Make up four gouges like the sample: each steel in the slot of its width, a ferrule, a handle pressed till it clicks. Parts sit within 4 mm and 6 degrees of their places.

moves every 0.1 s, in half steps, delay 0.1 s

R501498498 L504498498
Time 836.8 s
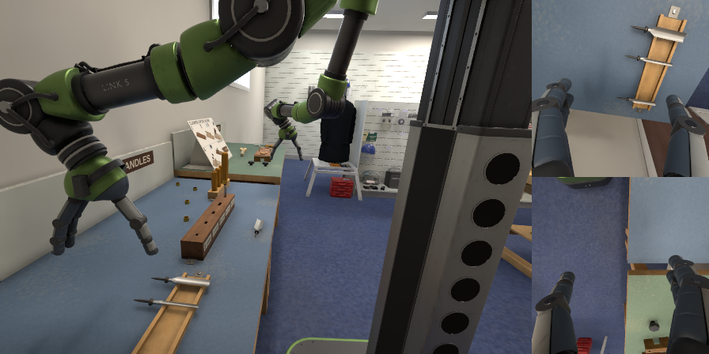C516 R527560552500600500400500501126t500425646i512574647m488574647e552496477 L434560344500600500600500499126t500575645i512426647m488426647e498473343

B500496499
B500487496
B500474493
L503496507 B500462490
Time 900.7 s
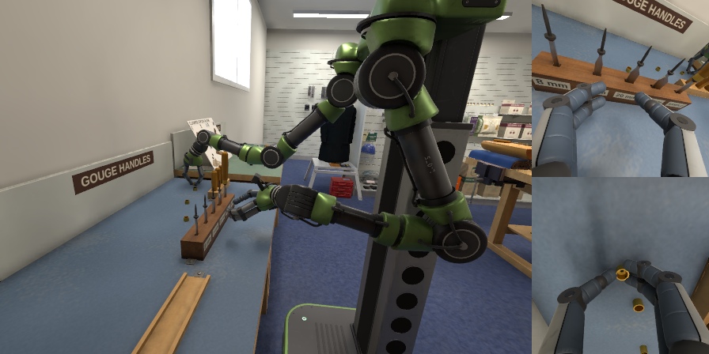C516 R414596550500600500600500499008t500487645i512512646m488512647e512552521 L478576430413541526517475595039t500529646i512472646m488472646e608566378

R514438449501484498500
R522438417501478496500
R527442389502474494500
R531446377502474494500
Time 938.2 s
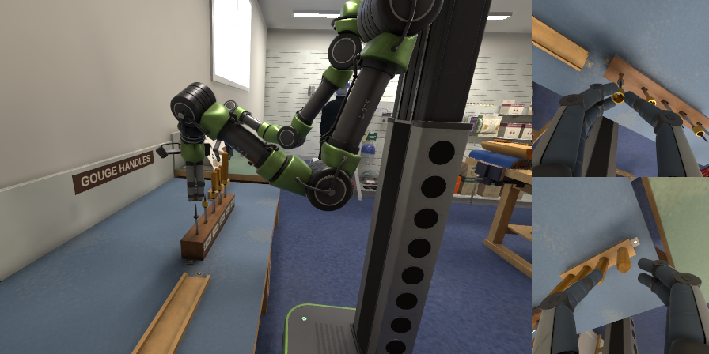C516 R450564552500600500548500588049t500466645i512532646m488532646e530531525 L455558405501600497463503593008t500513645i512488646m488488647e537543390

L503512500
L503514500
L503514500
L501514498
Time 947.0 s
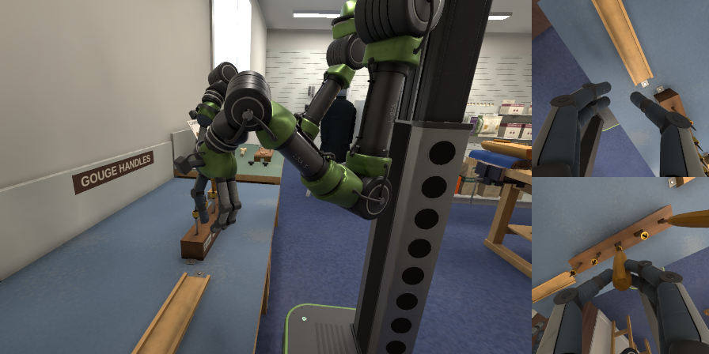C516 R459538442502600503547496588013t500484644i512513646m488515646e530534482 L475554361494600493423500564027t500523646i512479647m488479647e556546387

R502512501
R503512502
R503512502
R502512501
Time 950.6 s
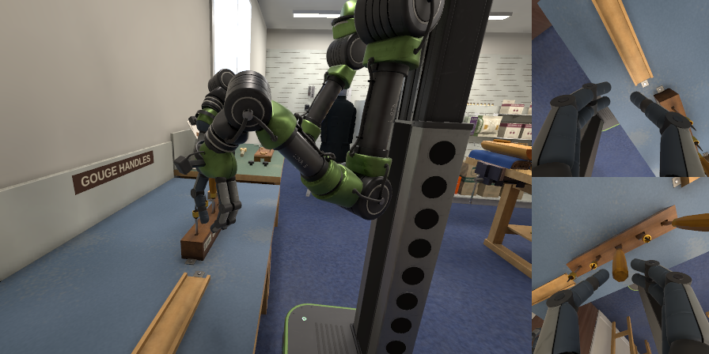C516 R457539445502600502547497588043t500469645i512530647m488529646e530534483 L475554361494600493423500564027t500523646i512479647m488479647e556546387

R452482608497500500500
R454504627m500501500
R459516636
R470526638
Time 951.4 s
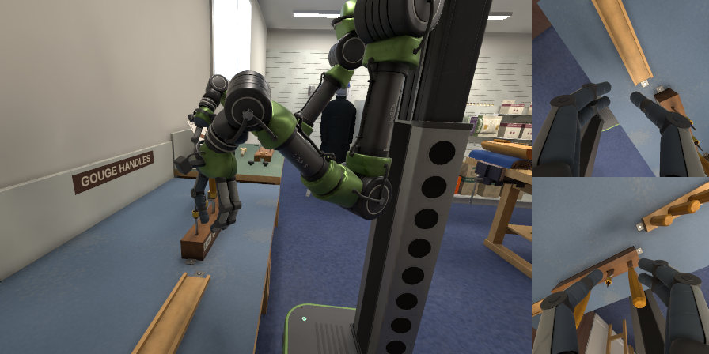C516 R446544487502600501547499588049t500467645i512533647m488532646e526534500 L475554361494600493423500564027t500523646i512479647m488479647e556546387

R506544637
R509544635
R511544636
R512542634502502501500
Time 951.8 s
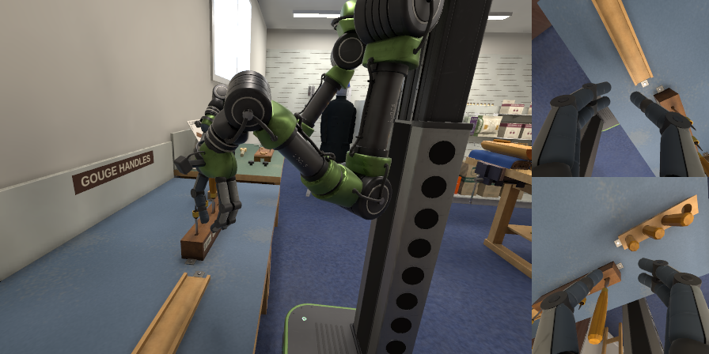C516 R447551509502600500547499588049t500467645i512533647m488532646e529535508 L475554361494600493423500564027t500523646i512479647m488479647e556546387

R513544633
R514544625500502503500
R515542614
R512540590
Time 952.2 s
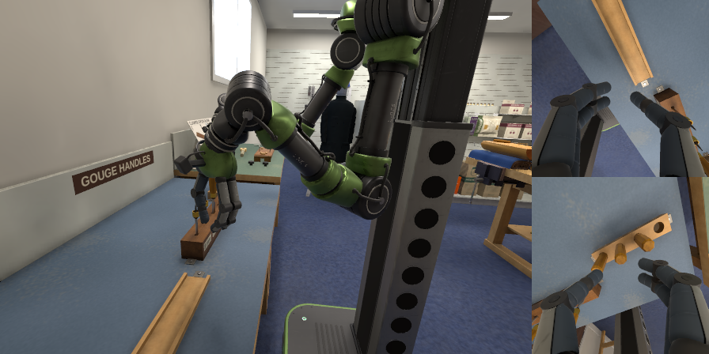C516 R449559530501600500548499588049t500467645i512533647m488532646e531535516 L475554361494600493423500564027t500523646i512479647m488479647e556546387

R509538566499502502500
R506526539
R504514518
hold
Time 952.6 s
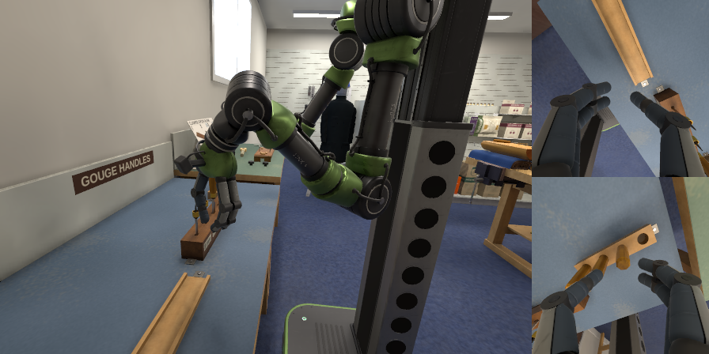C516 R450564539500600499549500587049t500467645i512533647m488532646e532534519 L475554361494600493423500564027t500523646i512479647m488479647e556546387

hold
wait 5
R502498497
hold
hold
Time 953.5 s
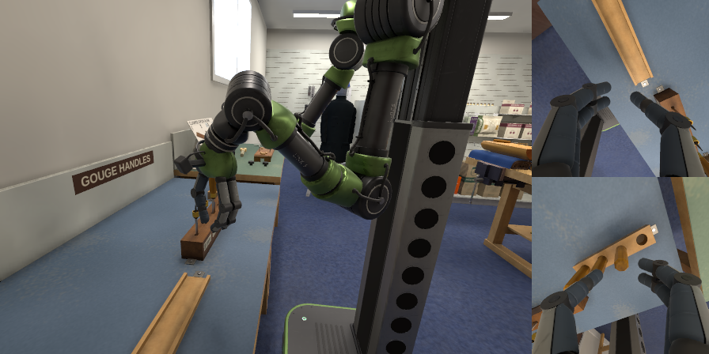C516 R450564539500600500549500587049t500467645i512533647m488532646e532535519 L475554361494600493423500564027t500523646i512479647m488479647e556546387

R501498498
hold
hold
R499512502500498500500t500505500i500495500m500495500
R499526502
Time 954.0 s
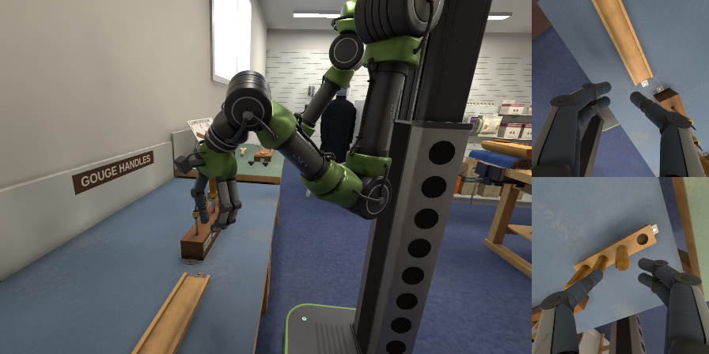C516 R449564538500600500548500587048t500467645i512532647m488532646e532535519 L475554361494600493423500564027t500523646i512479647m488479647e556546387

R499538502502498501500i500495500
R500540500t500505500i500495500m500495500
R500540500t500505500i500495500m500495500
R502536501i500495500
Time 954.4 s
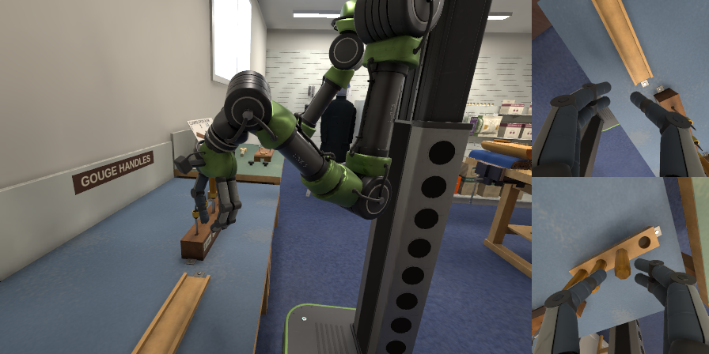C516 R449571539500600500548500588035t500474645i512526647m488526646e533535518 L475554361494600493423500564027t500523646i512479647m488479647e556546387

R503526500t500504500i500495500m500495500
Rt500504500i500495500m500496500
Rt500504500i500495500m500496500
Rt500504500i500495500m500496500
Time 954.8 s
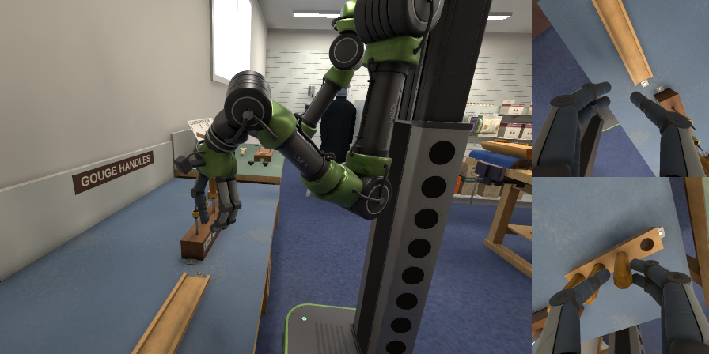C516 R449574539500600500548500588024t500479645i512520647m488520646e534536518 L475554361494600493423500564027t500523646i512479647m488479647e556546387

Rt500504500i500495500m500496500
Rt500504500i500495500m500496500
Rt500504500i500495500m500496500
Rt500499500i500499500m500495500
Rt500510496i500491497m500492497
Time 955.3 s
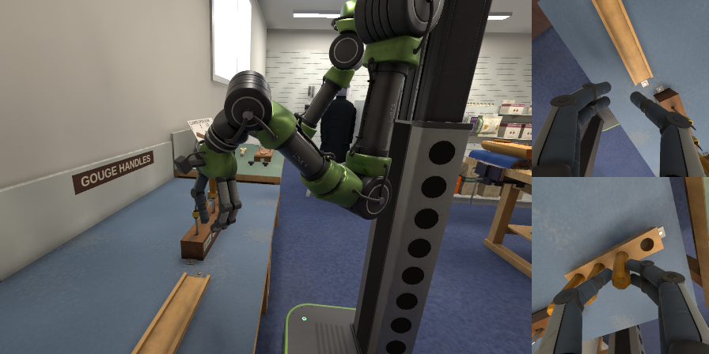C516 R449574539500600500548500588018t500482646i512516647m488517647e534536518 L475554361494600493423500564027t500523646i512479647m488479647e556546387

Rt500522489i500483492m500484493
Rt500531483i500476488m500478489
Rt500529484
R503486500t500528485
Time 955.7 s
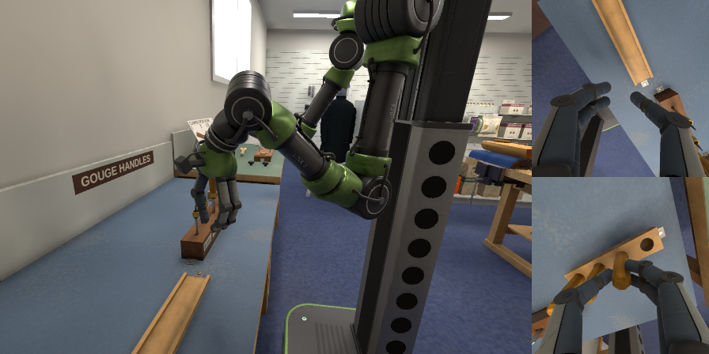C516 R449574539500600500548500588013t500484644i512514646m488515646e534536518 L475554361494600493423500564027t500523646i512479647m488479647e556546387

R503462500
R495434497500500503500t500527486
R483412493504500505500
R467398481507502507500
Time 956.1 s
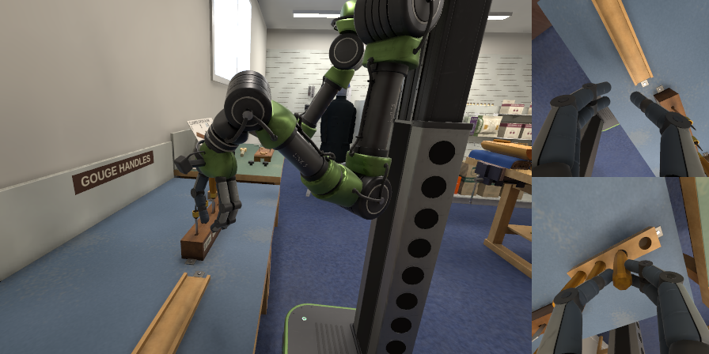C516 R449568539499600501548500588013t500484644i512514646m488515646e532535518 L475554361494600493423500564027t500523646i512479647m488479647e556546387

R451394465510504510500
R450402440509504509500
R457412415505502506500
R476426397
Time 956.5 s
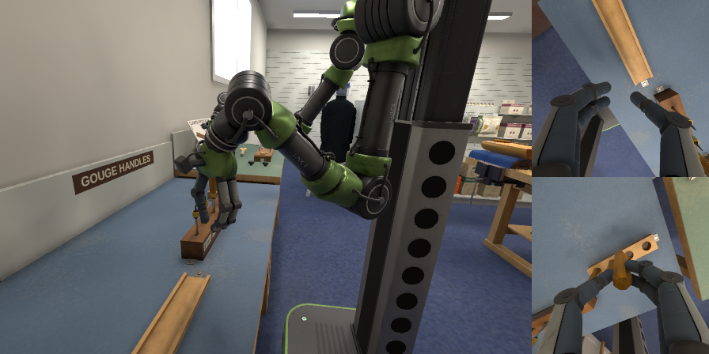C516 R440550530494600506549498587013t500484644i512514646m488515646e525531516 L475554361494600493423500564027t500523646i512479647m488479647e556546387

R495440383
R510454377500500497500
R520462372
R529468371499498494500
